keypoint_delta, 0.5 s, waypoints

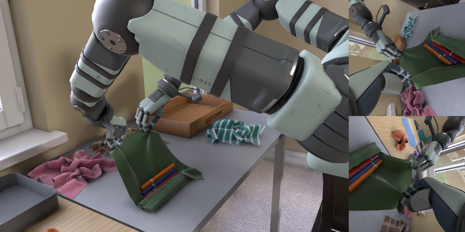R -91 347 899, -26 95 19, -74 -6 -67, 0, tips 13 37 102, 17 48 105, 4 47 104, -11 43 102. L -174 346 775, -23 95 19, -47 6 -88, 0, tips 12 -40 102, 18 -49 106, 3 -45 104, -11 -42 102. Base. Camera 1223, -1 33 94, 100 4 0

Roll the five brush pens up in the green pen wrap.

R512483492t502516492i500487495m500496498r500500500 L512482492501501500501501500t502496499i499508497m501501500r500500500 B500500500
